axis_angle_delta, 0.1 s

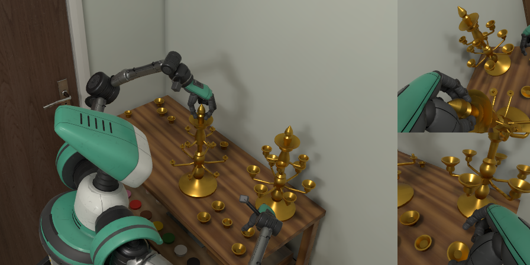R 534 -121 78, -22 45 -86, 88 48 3, 38, tips 15 11 125, 15 83 125, 6 44 74, -10 40 66, -21 39 60. L 488 186 333, 0 1 -100, -91 42 0, 20, tips 17 -29 124, 24 -64 125, 6 -64 125, -10 -40 62, -21 -40 56. Base. Camera -166 -1066 1336, 36 71 -61, 90 -44 4

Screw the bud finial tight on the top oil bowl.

right position: 0.0 0.0 0.0; gripper: 3.7; thumb: 0.0 0.0 0.0; index: 0.0 0.0 0.0; middle: 0.0 0.0 0.0; ring: 0.0 0.0 0.0; little: 0.0 -0.1 0.0
left position: 0.1 0.0 0.1; rotation: 0.00 0.00 -1.00 29.0; gripper: 0.6; thumb: -0.1 -1.8 -0.5; index: -0.1 0.9 -0.3; middle: -0.1 0.9 -0.3; ring: 0.0 -0.1 -0.3; little: 0.0 0.0 -0.2
base: 0.0 0.0 0.0
